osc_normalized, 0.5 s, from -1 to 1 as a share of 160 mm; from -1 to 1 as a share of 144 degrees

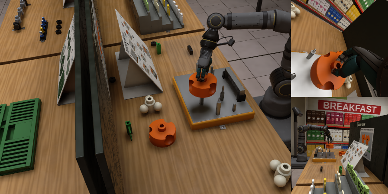R 421 -14 196, 2 0 -100, 68 73 1, 24, tips 13 20 105, 18 56 105, 4 57 105. Base. Camera 770 867 949, -9 -74 -67, -98 19 -8

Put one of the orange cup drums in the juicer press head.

[0.000, -0.004, -0.202, 0.000, 0.000, 0.000, 0.77, 0.000, 0.000, 0.000, 0.000, 0.000, 0.000, 0.000, 0.000, 0.000, 0.000, 0.000, 0.000]
